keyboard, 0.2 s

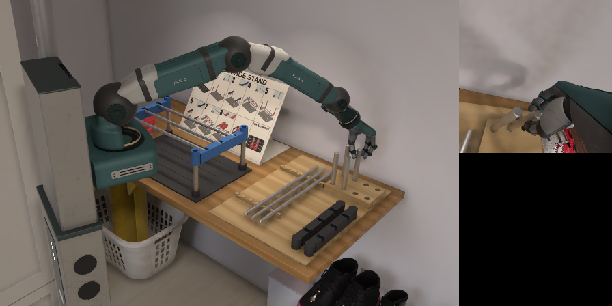R 435 798 1462, 0 100 0, 97 0 26, 18, tips 15 31 125, 24 64 125, 6 63 126. Base. Camera 929, 1 48 88, 100 -2 0

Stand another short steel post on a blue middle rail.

> x10 thumb 0 3 0 index 0 -3 0 middle 0 -4 0
